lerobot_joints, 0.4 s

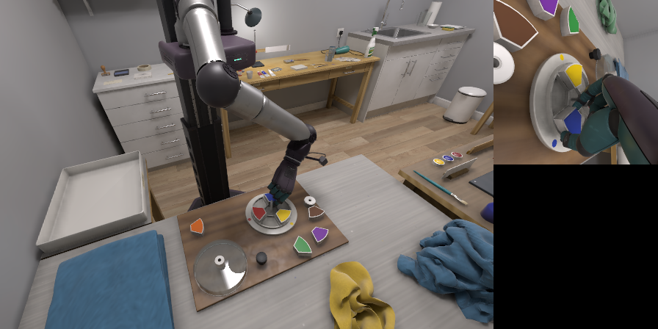R joints 14 112 51 84 50 -93 -61, 436 62 47, -30 -36 -89, 78 -62 -1, 22, tips 16 21 124, 16 72 125, 6 45 63, -10 43 56, -22 42 51. Torso joints 950. Base. Camera 849 -266 638, -68 36 -64, 50 87 -3
{"j1.pos": 14.2, "j2.pos": 111.7, "j3.pos": 51.4, "j4.pos": 83.7, "j5.pos": 50.4, "j6.pos": -93.3, "j7.pos": -60.6, "grip.pos": 23, "thumb_x.pos": 15.8, "thumb_y.pos": 21.2, "thumb_z.pos": 124.4, "index_x.pos": 15.5, "index_y.pos": 71.6, "index_z.pos": 125.0, "middle_x.pos": 6.3, "middle_y.pos": 45.3, "middle_z.pos": 62.9, "ring_x.pos": -10.4, "ring_y.pos": 43.2, "ring_z.pos": 55.8, "little_x.pos": -21.7, "little_y.pos": 41.6, "little_z.pos": 50.8, "t1.pos": 950.0, "forward.pos": 0.0, "left.pos": 0.0, "turn_left.pos": 0.0}

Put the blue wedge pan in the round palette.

{"j1.pos": 14.0, "j2.pos": 112.0, "j3.pos": 51.5, "j4.pos": 83.0, "j5.pos": 50.6, "j6.pos": -93.2, "j7.pos": -60.5, "grip.pos": 8, "thumb_x.pos": 16.3, "thumb_y.pos": 26.2, "thumb_z.pos": 123.9, "index_x.pos": 16.0, "index_y.pos": 66.6, "index_z.pos": 124.5, "middle_x.pos": 6.3, "middle_y.pos": 45.4, "middle_z.pos": 62.9, "ring_x.pos": -10.6, "ring_y.pos": 43.5, "ring_z.pos": 55.5, "little_x.pos": -21.3, "little_y.pos": 41.5, "little_z.pos": 50.8, "t1.pos": 950.0, "forward.pos": -0.2, "left.pos": 0.0, "turn_left.pos": 0.0}
